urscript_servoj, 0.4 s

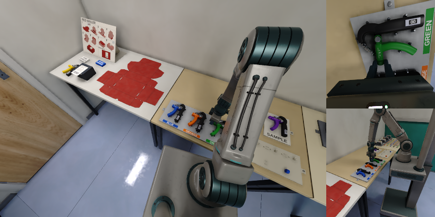R joints -6 36 -12 130 24 16 78, 437 -33 850, 1 -1 -100, -96 27 -1, 20. Torso joints 564. Base. Camera -9 171 1563, 53 16 -84, 29 -96 0
servoj([-0.1023, 0.6315, -0.2091, 2.2649, 0.4243, 0.2723, 1.3697])
rq_move(210)
set_torso([0.564])
set_base([0.000, 0.000, 0.0000])

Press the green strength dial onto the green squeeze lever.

servoj([-0.0782, 0.6290, -0.2068, 2.2701, 0.4194, 0.2692, 1.3516])
rq_move(255)
set_base([0.000, 0.000, 0.0009])
